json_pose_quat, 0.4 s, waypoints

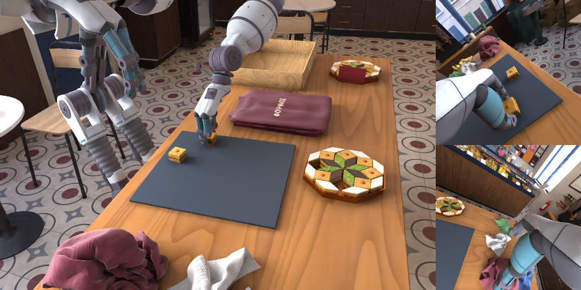R 573 -391 406, 0 0 -100, 100 0 0, 119, tips 21 -14 152, 30 130 154, 6 130 155. L 457 10 35, 1 -1 -100, -24 97 -1, 22, tips 21 -27 154, 23 -85 156, 8 -54 93. Base. Camera 1122 -764 652, -53 65 -54, 79 61 -5
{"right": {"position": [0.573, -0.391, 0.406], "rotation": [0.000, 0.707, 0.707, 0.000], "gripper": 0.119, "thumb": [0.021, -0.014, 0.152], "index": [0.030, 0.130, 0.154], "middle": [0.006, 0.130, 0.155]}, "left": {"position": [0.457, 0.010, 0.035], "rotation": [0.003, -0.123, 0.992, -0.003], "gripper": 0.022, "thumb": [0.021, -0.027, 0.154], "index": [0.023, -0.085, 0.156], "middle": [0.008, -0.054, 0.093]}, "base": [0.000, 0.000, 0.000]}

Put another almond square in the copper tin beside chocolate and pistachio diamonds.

{"left": {"position": [0.457, 0.010, 0.056], "gripper": 0.006, "thumb": [0.022, -0.036, 0.152], "index": [0.024, -0.076, 0.154], "middle": [0.008, -0.054, 0.087]}}
